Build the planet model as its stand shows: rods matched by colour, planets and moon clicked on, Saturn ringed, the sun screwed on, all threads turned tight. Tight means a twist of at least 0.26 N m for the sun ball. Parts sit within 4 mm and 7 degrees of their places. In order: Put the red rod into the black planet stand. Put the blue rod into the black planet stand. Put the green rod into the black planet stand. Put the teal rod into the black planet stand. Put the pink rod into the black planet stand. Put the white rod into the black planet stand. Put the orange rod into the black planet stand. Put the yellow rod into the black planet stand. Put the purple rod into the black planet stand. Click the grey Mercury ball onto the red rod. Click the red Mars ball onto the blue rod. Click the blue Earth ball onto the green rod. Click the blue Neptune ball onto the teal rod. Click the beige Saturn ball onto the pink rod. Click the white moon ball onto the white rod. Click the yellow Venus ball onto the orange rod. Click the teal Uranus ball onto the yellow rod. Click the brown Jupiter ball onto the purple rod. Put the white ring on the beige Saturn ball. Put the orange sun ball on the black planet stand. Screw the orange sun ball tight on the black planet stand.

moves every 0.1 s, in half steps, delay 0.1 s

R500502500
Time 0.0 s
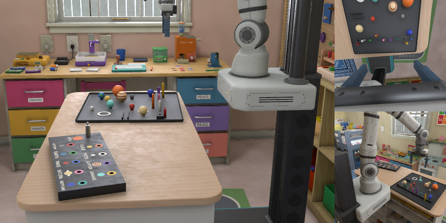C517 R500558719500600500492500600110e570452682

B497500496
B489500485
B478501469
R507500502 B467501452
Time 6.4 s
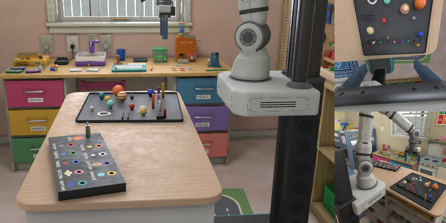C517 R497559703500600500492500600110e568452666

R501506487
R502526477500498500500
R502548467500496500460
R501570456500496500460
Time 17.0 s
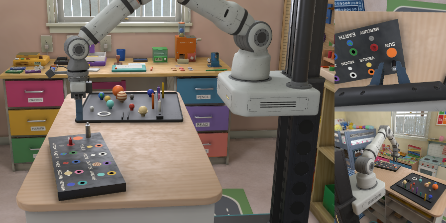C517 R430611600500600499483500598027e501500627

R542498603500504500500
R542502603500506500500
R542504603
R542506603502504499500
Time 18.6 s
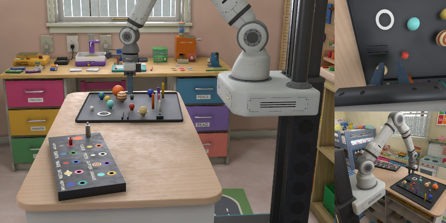C517 R465613688499600500496500600027e515477675

R542506603499506498500
R542506605
R542506603502504499500
R542506603502504499500
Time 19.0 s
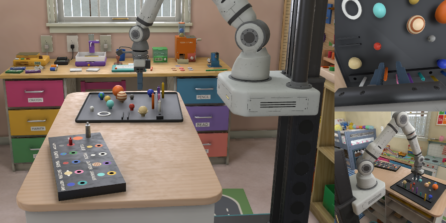C517 R475614710500600499499501600027e519478688

R542504603502506499500
R542506603
R542508603500504500500
R539512599500504500500
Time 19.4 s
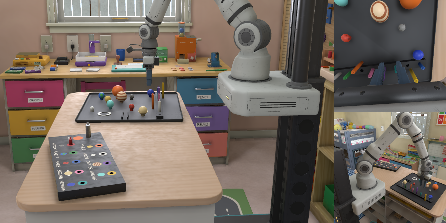C517 R483615732500600499502501600027e524480701

R537516592502504499500
R530518575502504499500
R524520558
R515520535500502500500
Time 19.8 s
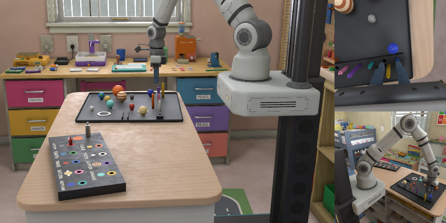C517 R490618748500600499505501600027e528484711

R507518519
hold
hold
hold
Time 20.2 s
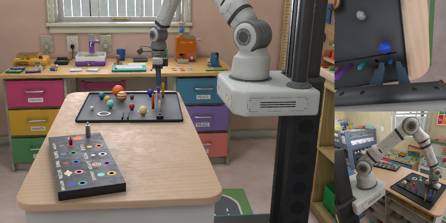C517 R491620751500600499506501600027e527486713

hold
hold
R500504500
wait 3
R499516498
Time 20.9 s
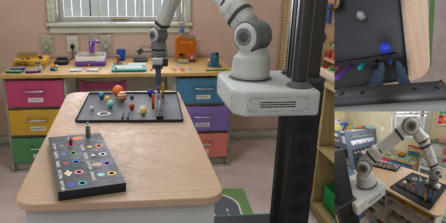C517 R491620751500600500506500600027e527486713

R499530498
R500540500
R501540502
R502532499
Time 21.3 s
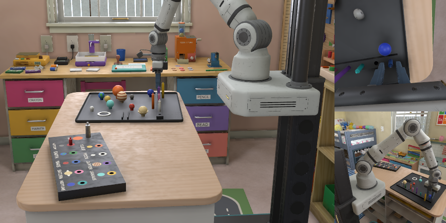C517 R491627751500600499506501600027e525490716

R500518500502500499473
R500508500
hold
hold
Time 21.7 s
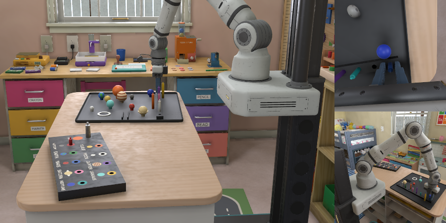C517 R491630751500600500505500600013e524492716

hold
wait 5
R500500500
R500492500
R499478498
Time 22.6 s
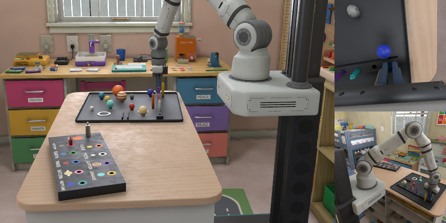C517 R491629751500600500506500600010e524491716

R498460494
R496446485
R489444459
R483452434498498501500
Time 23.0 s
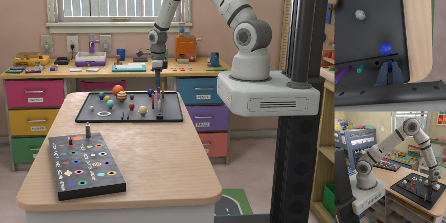C517 R490620748500600500506500600010e527484710

R475468413498496501500
R472480402500496500500
R471490396500496500500
R470498394500496500500
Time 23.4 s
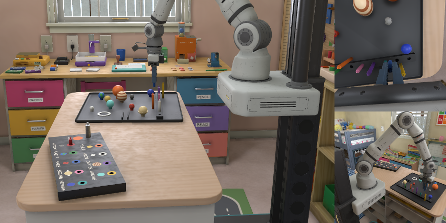C517 R485613729500600501503499600010e525477697

R471502396498496501500
R471504396498496501500
R471504396498496501500
R472504394498496501500
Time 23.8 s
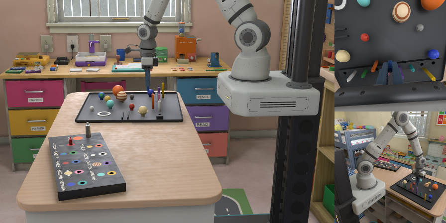C517 R479613707500600500500500600010e521475685

R470504394500496500500
R471504396500496500500
R471504396498496501500
R471504396498496501500
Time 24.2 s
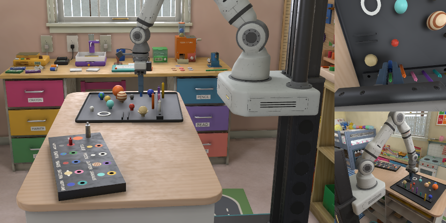C517 R472613685500600501497499600010e517475672

R471504396498496501500
R470504394498496501500
R471504396500496500500
R471504396500496500500
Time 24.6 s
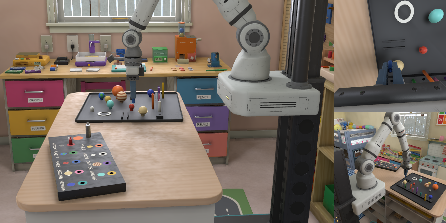C517 R466614663500600500494500600010e514477659

R471504396498496501500
R471504396498496501500
R471504396498496501500
R473504396500496500500
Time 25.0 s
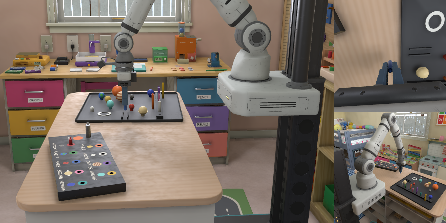C517 R459614640500600500492500600010e511480646

R473504396500496500500
R470504394498496501500
R471504396498496501500
R471504396
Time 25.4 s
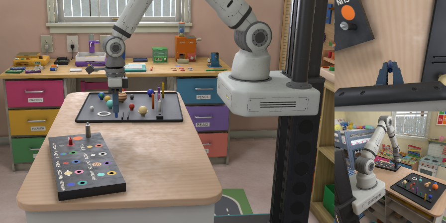C517 R452615615500600500488500599010e509486634

R471504396500496500500
R471504396
R471504396498496501500
R471504396498496501500
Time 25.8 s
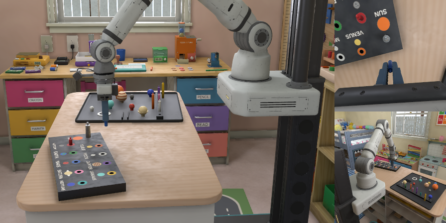C517 R447615596500600500486500599010e507494622

R471504396498496501500
R471504396500496500500
R471506396501496502500
R473508396499496502500
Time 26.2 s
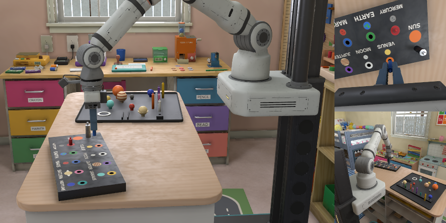C517 R440615574501600500483500599010e505506611

R474510399498496501500
R474514408498496501500
R478518425
R483520442
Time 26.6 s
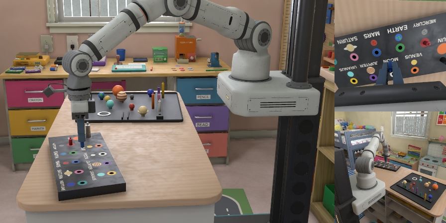C517 R434618551500600500480500598010e503524601

R489520468500498500500
R496520486
R499512496
hold
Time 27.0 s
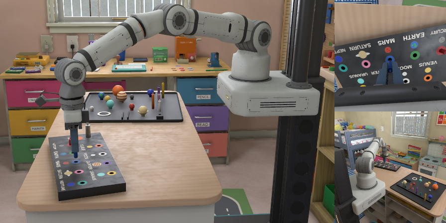C517 R432622547500600500479500598010e502532599

hold
hold
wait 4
R501506502
R502510501
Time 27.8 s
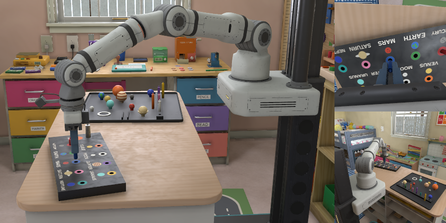C517 R432622547500600500479500598010e502532599

R502512499
R499510498
R500510500
R501510502
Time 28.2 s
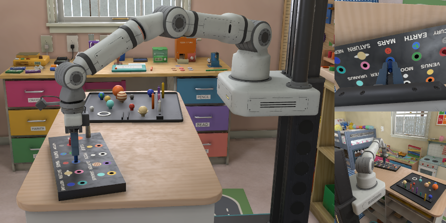C517 R433624547500600500479500598010e502534599

R500514500
R500518500
R500522500
R501526502
